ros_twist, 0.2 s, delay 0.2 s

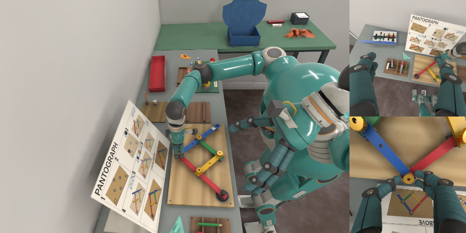R 523 60 57, 0 -1 -100, -5 100 -1, 29, tips 0 -23 146, 12 22 146, -12 23 147. L 378 376 434, 68 -2 -74, 3 -100 6, 126, tips 0 75 145, 12 -74 147, -12 -74 147. Base. Camera 505 652 809, 3 -73 -68, -100 2 -6

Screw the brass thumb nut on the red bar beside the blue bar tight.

right_twist: {linear: {x: 0.002, y: 0.002, z: 0.000}, angular: {x: 0.00, y: 0.00, z: 2.18}}
right_gripper: {position: 0.029}
right_thumb: {thumb_x: 0.000, thumb_y: 0.000, thumb_z: 0.000}
right_index: {index_x: 0.000, index_y: 0.000, index_z: 0.000}
right_middle: {middle_x: 0.000, middle_y: 0.000, middle_z: 0.000}
left_twist: {linear: {x: 0.000, y: 0.000, z: 0.000}, angular: {x: 0.00, y: 0.00, z: 0.00}}
left_gripper: {position: 0.126}
left_thumb: {thumb_x: 0.000, thumb_y: 0.000, thumb_z: 0.000}
left_index: {index_x: 0.000, index_y: 0.000, index_z: 0.000}
left_middle: {middle_x: 0.000, middle_y: 0.000, middle_z: 0.000}
cmd_vel: {linear: {x: 0.000, y: 0.000}, angular: {z: 0.00}}
